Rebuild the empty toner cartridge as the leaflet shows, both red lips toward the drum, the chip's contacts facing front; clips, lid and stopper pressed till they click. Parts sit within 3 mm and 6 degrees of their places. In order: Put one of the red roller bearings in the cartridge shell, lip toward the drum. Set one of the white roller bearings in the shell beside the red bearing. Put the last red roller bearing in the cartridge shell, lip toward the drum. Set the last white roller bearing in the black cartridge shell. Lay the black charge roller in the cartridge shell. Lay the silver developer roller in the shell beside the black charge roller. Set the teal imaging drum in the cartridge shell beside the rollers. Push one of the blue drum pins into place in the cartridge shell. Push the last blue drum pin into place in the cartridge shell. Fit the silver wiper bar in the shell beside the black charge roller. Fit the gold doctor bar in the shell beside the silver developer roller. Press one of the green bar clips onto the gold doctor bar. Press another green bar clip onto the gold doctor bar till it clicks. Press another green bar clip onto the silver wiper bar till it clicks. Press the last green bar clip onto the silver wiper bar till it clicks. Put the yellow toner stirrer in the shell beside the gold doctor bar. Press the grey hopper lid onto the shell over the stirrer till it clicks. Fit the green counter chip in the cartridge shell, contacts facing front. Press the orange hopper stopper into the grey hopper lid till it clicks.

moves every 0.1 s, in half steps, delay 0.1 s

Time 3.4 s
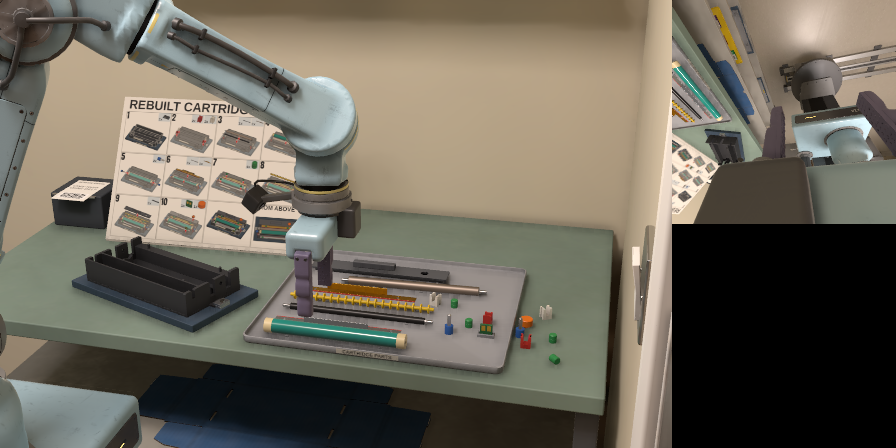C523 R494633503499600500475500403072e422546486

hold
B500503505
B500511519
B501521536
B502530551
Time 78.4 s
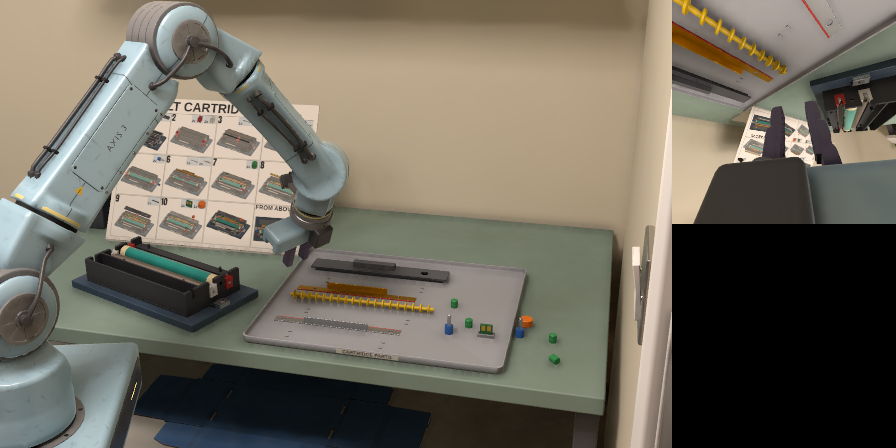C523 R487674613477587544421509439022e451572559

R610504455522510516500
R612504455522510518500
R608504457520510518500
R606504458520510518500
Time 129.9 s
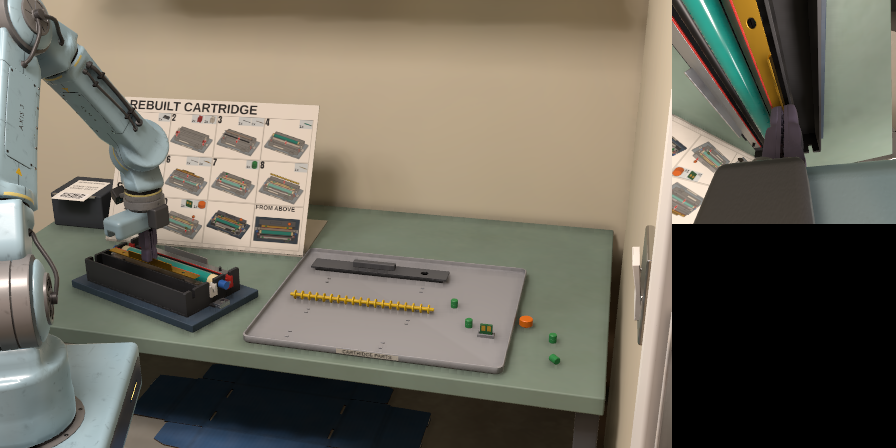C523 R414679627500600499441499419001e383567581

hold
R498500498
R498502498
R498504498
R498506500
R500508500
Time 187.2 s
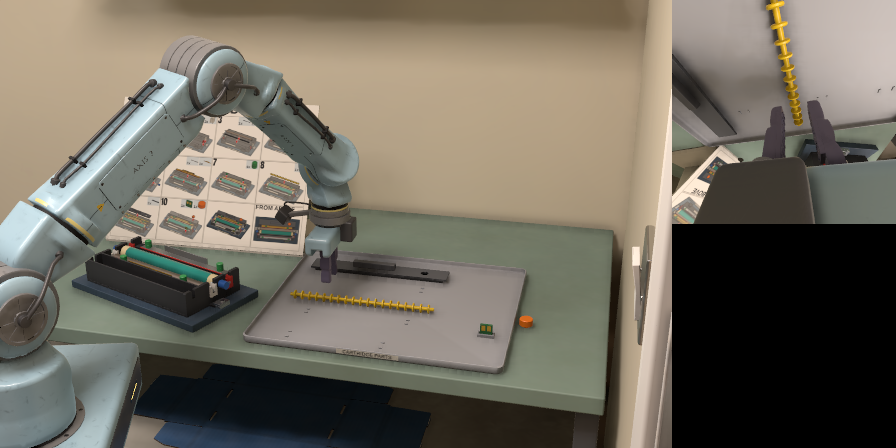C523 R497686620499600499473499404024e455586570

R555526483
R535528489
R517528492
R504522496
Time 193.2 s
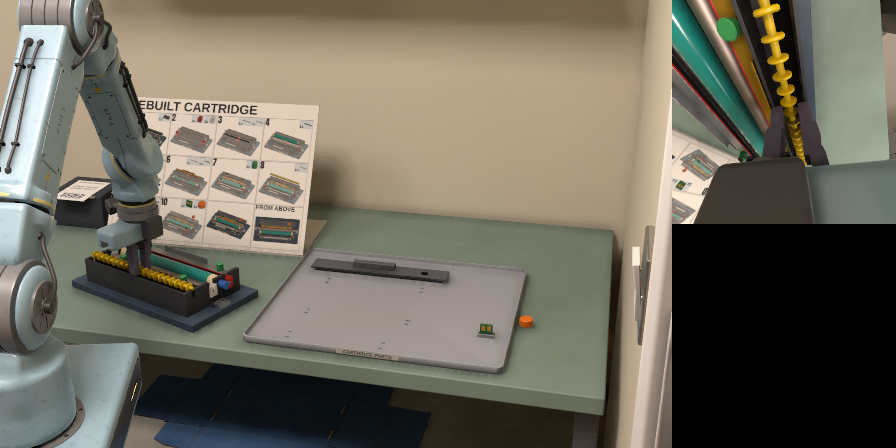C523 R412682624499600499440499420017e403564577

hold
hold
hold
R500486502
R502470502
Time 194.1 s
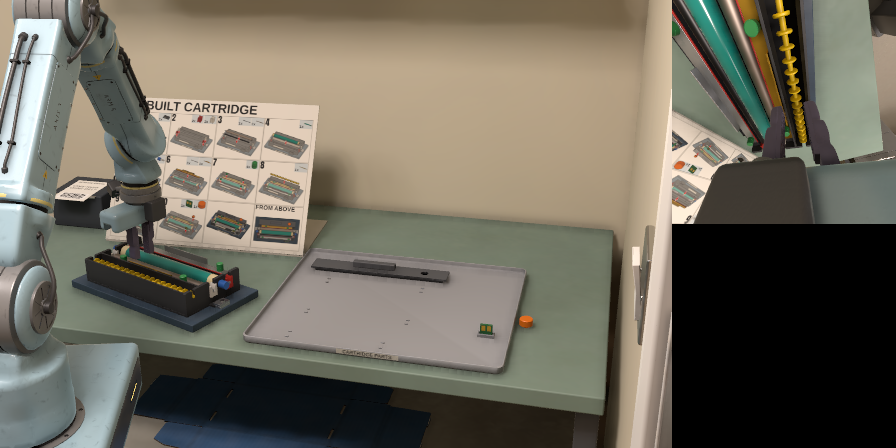C523 R415673625500600499441499419021e404560572

R604496538497488490500
R608504540497488490500
R611508542497486488500e551540531
R610510540497486488500
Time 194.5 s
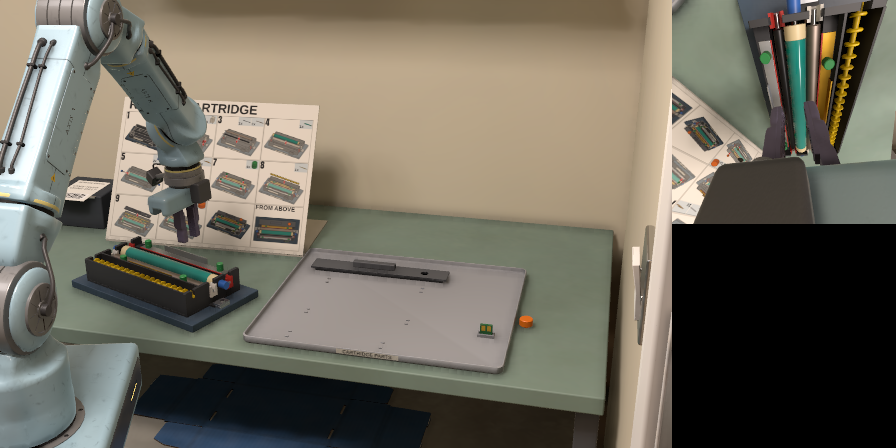C523 R439671635508600497450501413021e415567578

R610510540495486490500
R608512540495488490500
R610512540497488490500
R606510540497486490500
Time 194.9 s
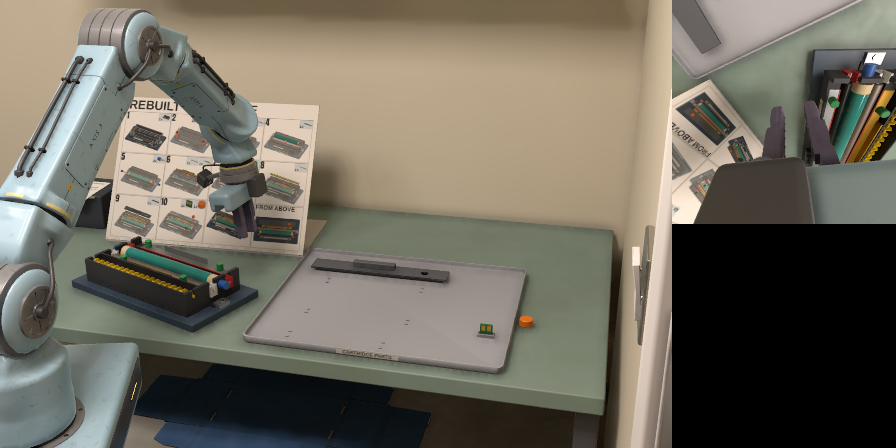C523 R464673643515599494460501409021e426579585

R609512542495486488500
R604516540495488490500
R592518533497490492500
R577522527497492492500
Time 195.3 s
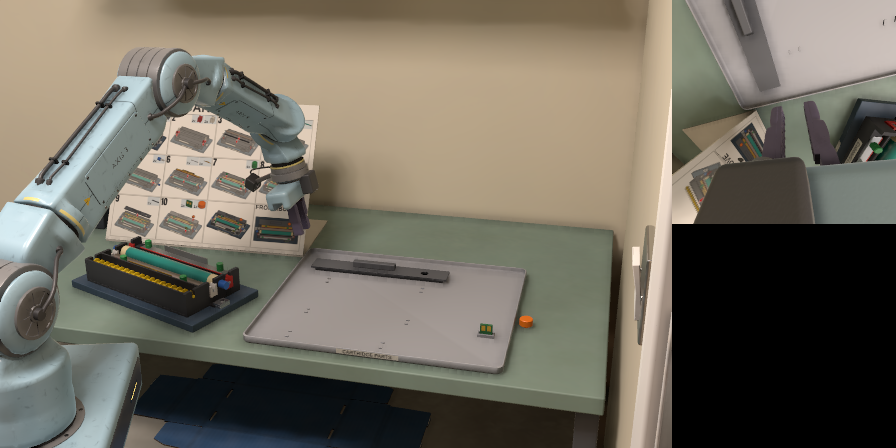C523 R487676652523597493469500405021e437597592

R546526520497494494500
R523526512
R508514503
hold
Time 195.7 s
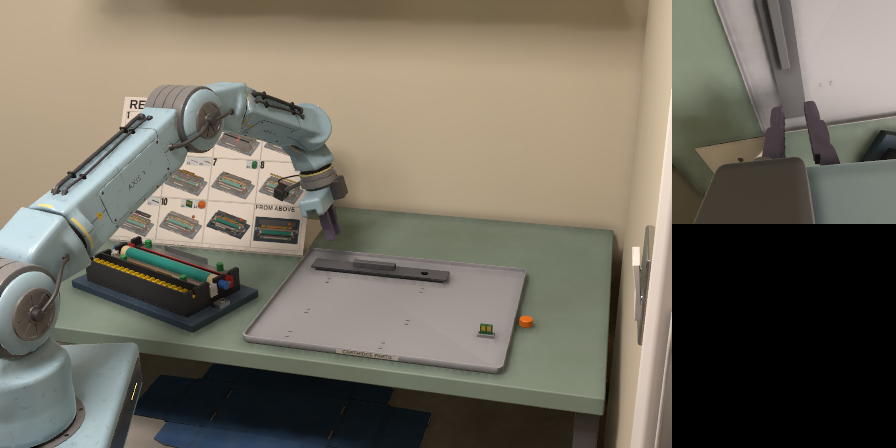C523 R496681655526596492472499404021e441606594

hold
R500500502
hold
hold
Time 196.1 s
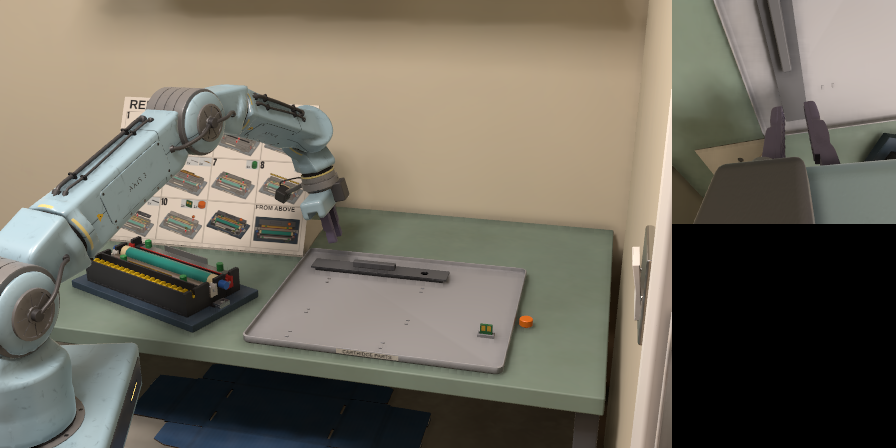C523 R496682655526596492472499404021e441606594

R514506495
R531512491500498500500
R549522485
R559526482
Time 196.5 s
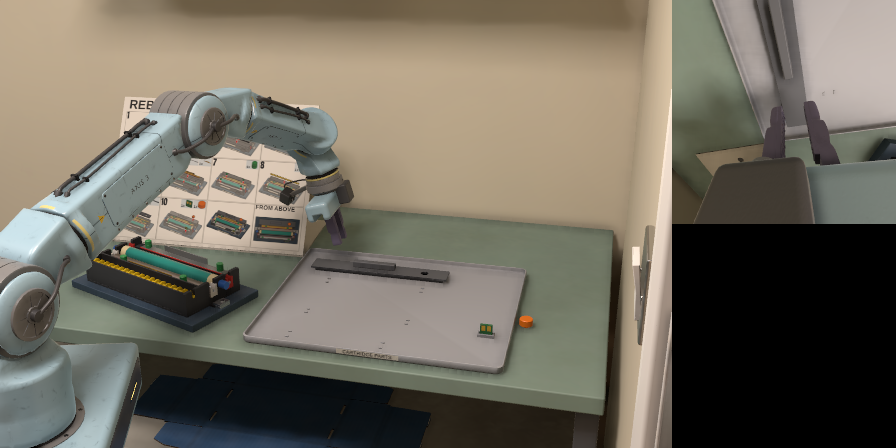C523 R501683654526596492473500404021e444610593

R560526480
R553526483
R535528489
R515528492
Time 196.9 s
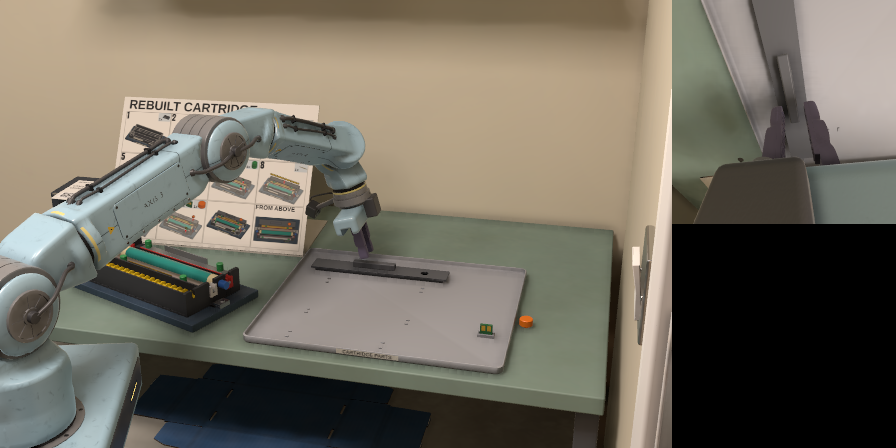C523 R513689650526596492473499404021e451620592

R502522496
R500518496
R500510498
hold
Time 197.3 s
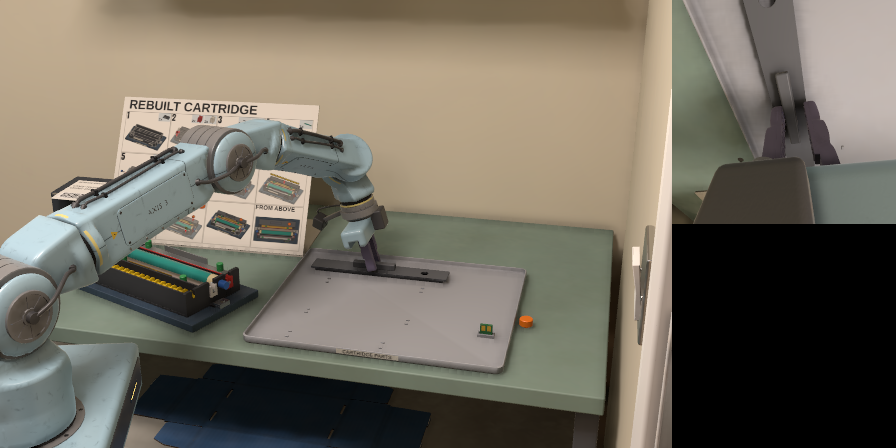C523 R514694649526596492473500404021e452621592

hold
R500502500498500500490
R500502500498500500490
R500502500500500500490
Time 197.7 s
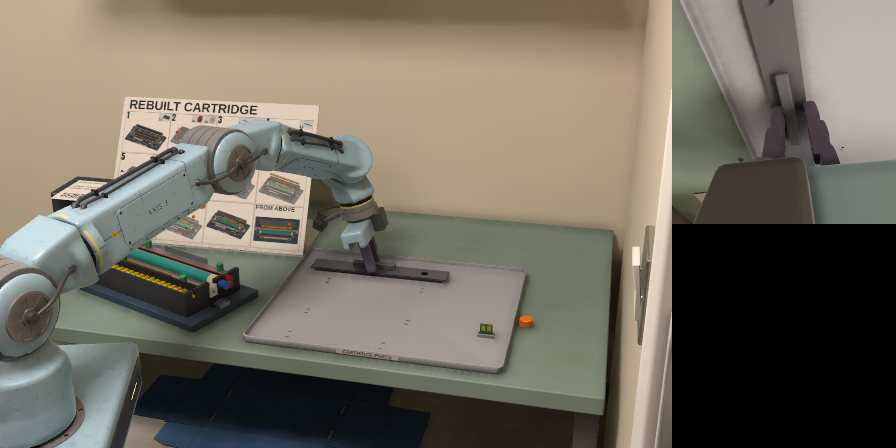C523 R514694649526596492473499404021e452621592

hold
hold
hold
R500502500500500500488
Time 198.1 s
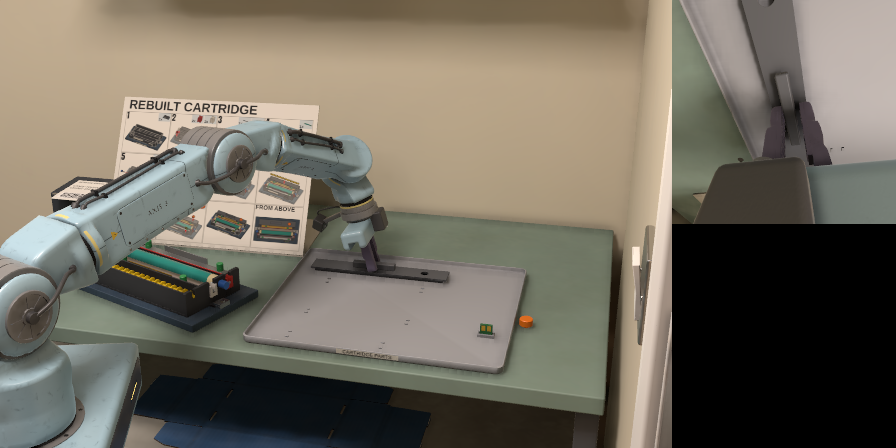C523 R514694649526596492473499404012e452621592

hold
hold
hold
hold
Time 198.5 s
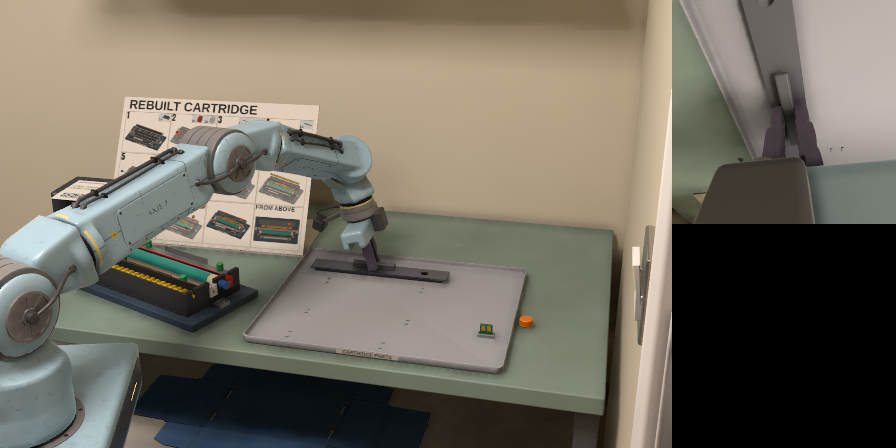C523 R514694649526596492473499404011e452621592

hold
R500480500
R498456500500498500500
R481434494498486504500
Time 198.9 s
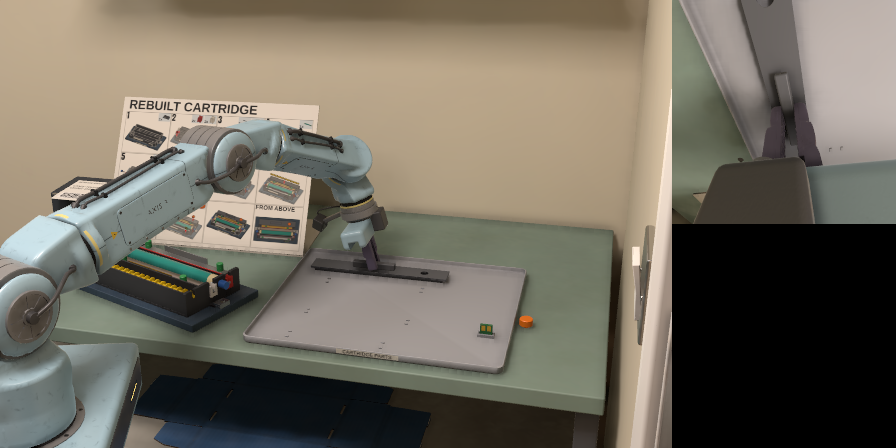C523 R514693649526596492473499404011e452620592

R461430490495472509500
R440438484493456511500
R424458479491444513500
R419474476493438515500
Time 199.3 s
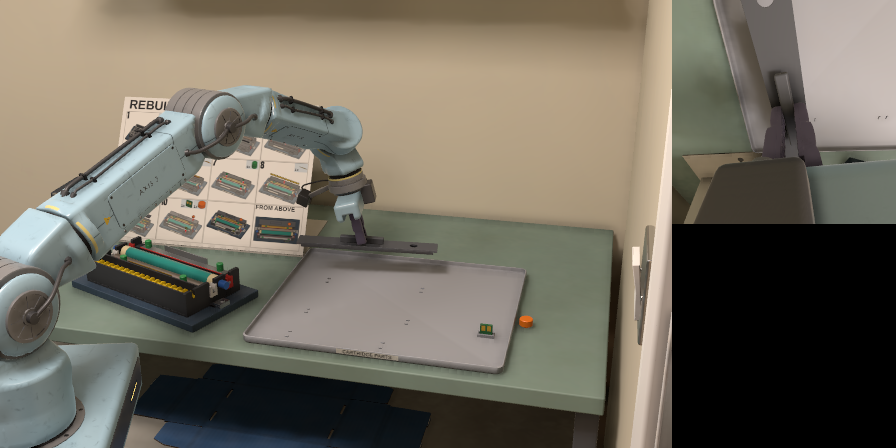C523 R506679647522597494494495400011e448602588

R419484476493438515500
R417488476495436513500e494438458
R417490478497438512500
R419492478497438512500
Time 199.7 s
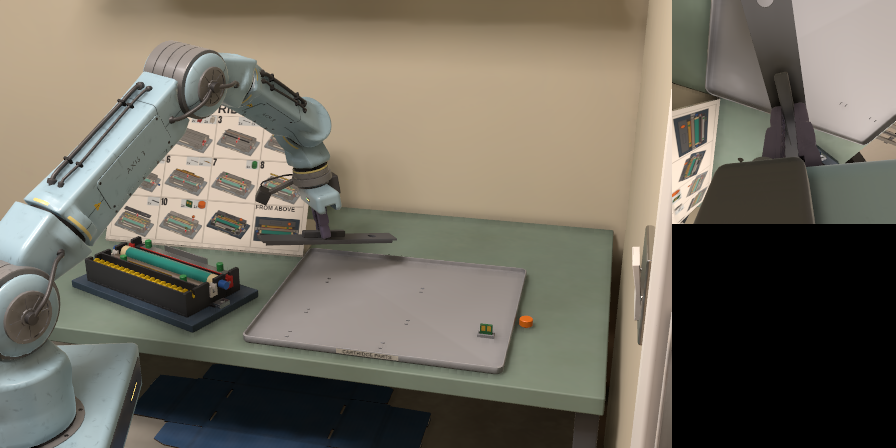C523 R486674641513599499547493412011e444583577

R417492478499436512500
R419492476501436510500
R419492476501436510500
R417494478503436510500
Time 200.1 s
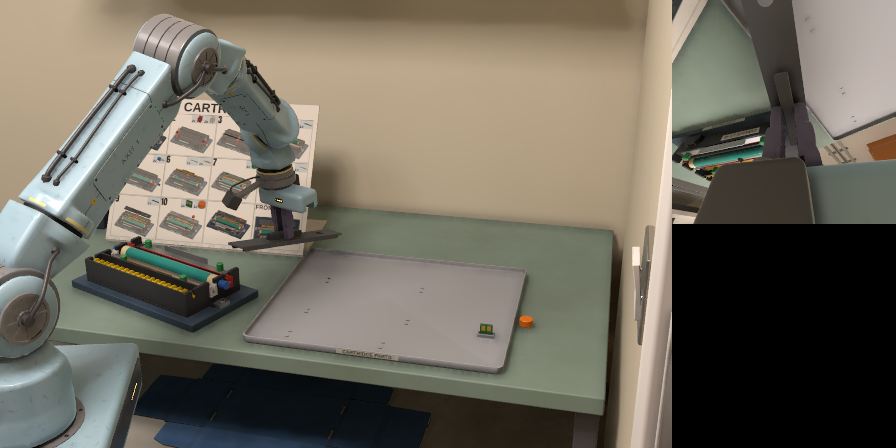C523 R468672636504600503583499445011e443574569

R417494478505436510500
R419492476507438507500
R417492476507436507500
R419492478509436505500
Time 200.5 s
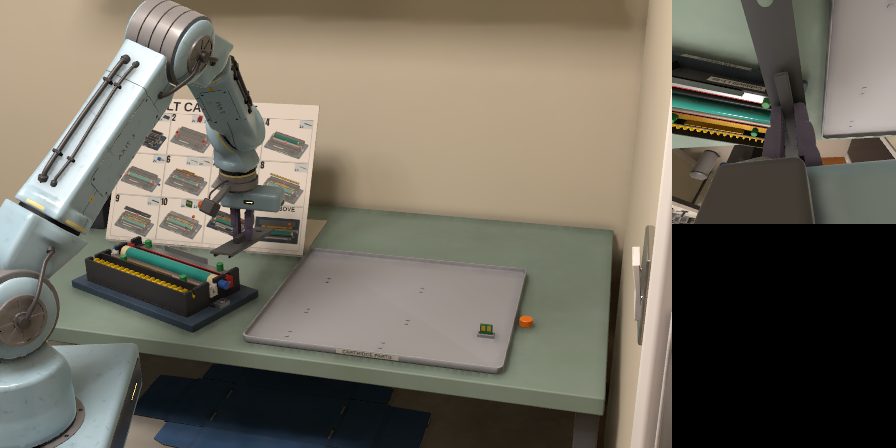C523 R452671632496600507599505484011e443569564

R419492478511436505500
R419492478513438505500
R417494476513438505500
R419500478515438505500
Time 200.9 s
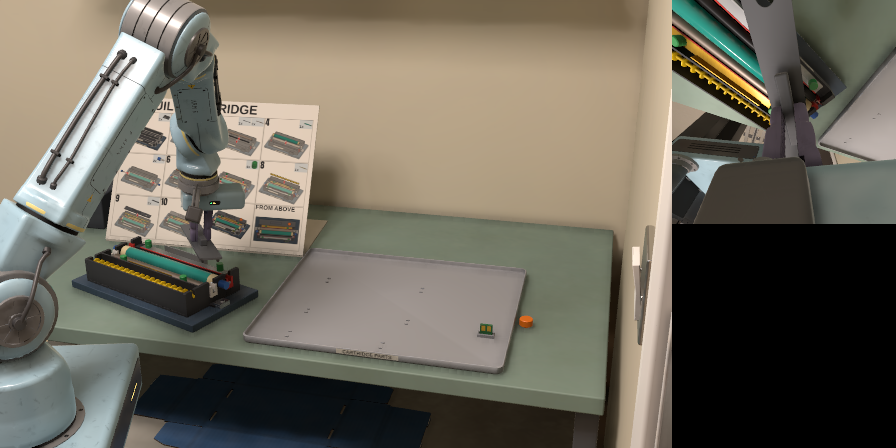C523 R433669626487599511594508534011e443565558

R419506478517438504500
R428516481514446503500
R440526484512456501500
R465534489508474501500
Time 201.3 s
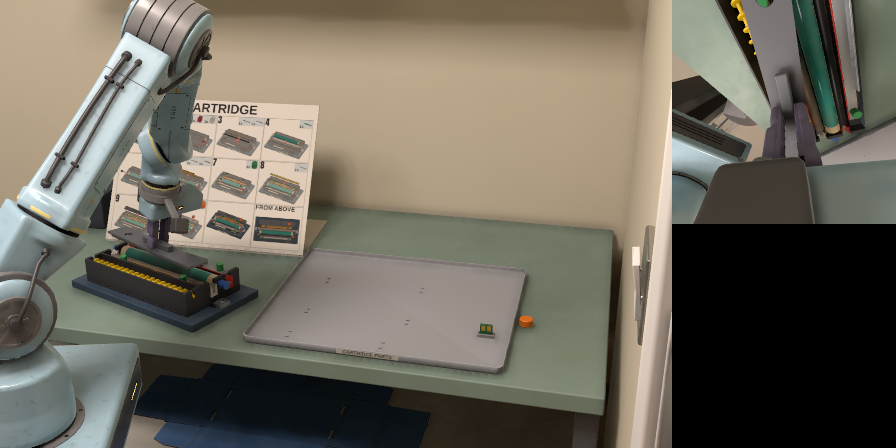C523 R416670622479597515569504572011e444565556

R487534495504490502500
R498522500
hold
hold
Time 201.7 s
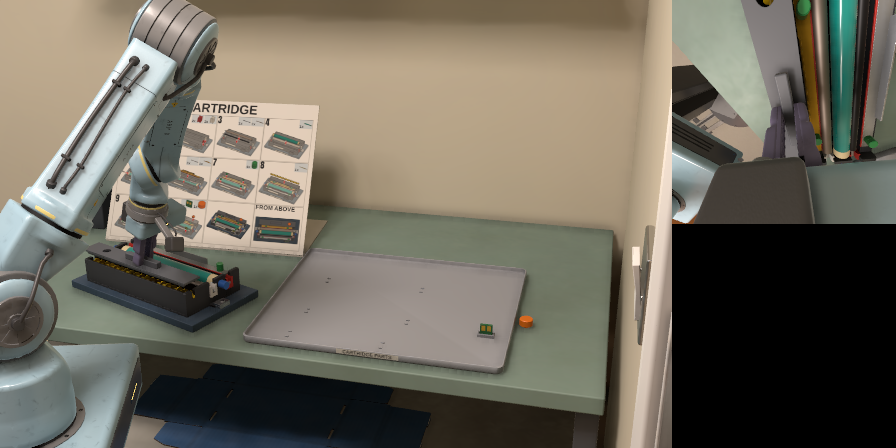C523 R411677620476596516559501580011e445568559

hold
R500502500
R502504500500500498500
R502506500
R500506500
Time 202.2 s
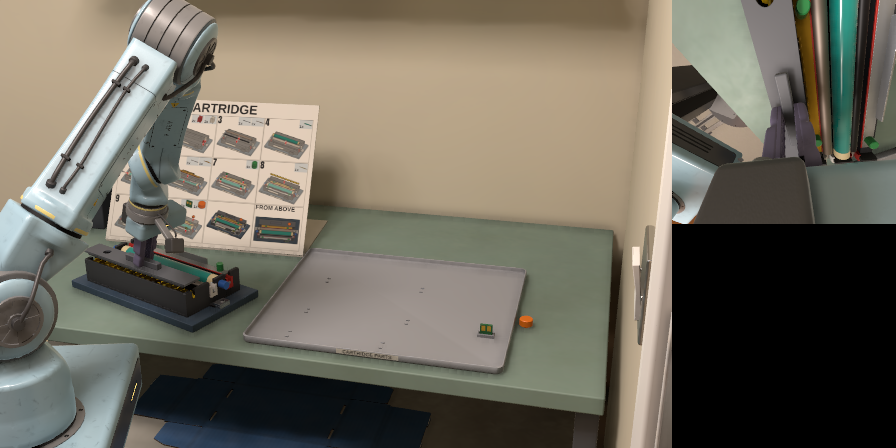C523 R412677620477596516560501580011e444568560

R500508500
R500508500
R500508500
R500510500
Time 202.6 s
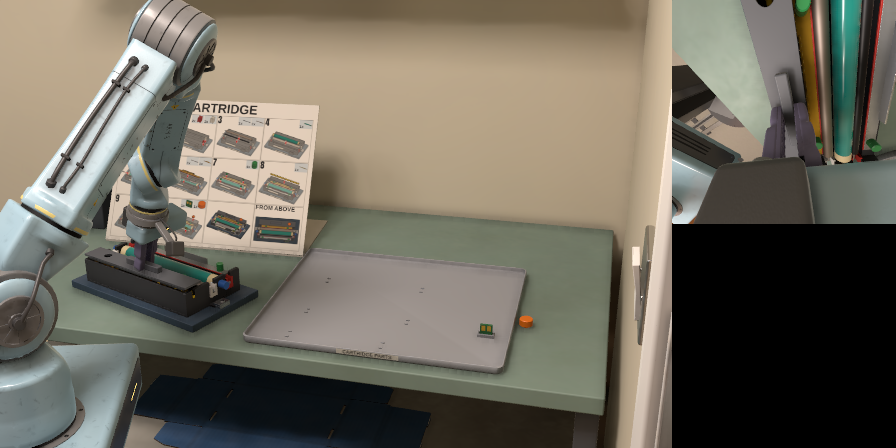C523 R412679620477596516560501580011e444569561

R500514500
R500516498
R502520498
R502526498
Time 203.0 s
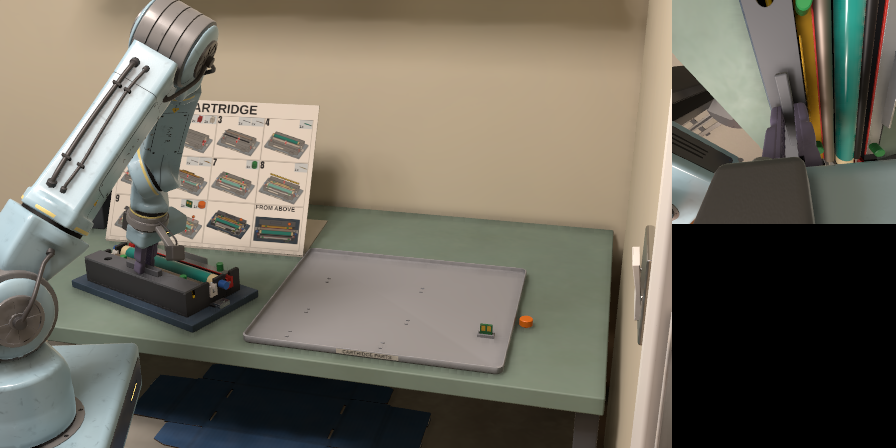C523 R411680620477596516559500580011e444570562

R502528498
R502526498
R502516498
R502506498
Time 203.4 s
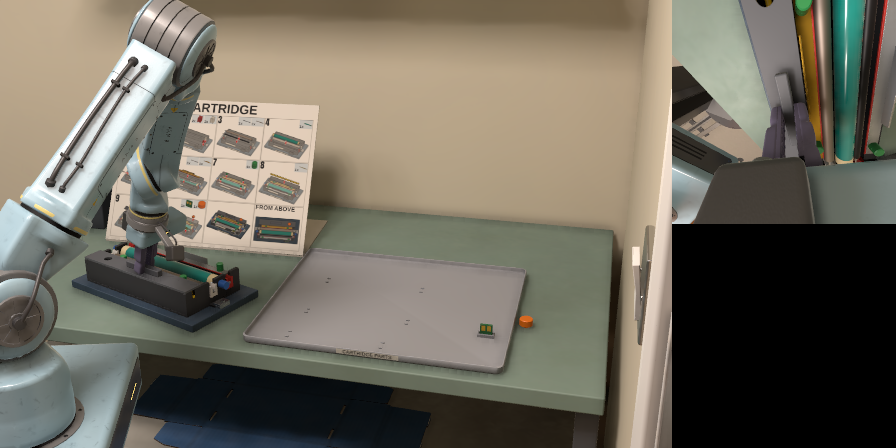C523 R411680620478596517559500580011e444569562

R502504498
hold
hold
R502502498498500500510
R502500498498500500506
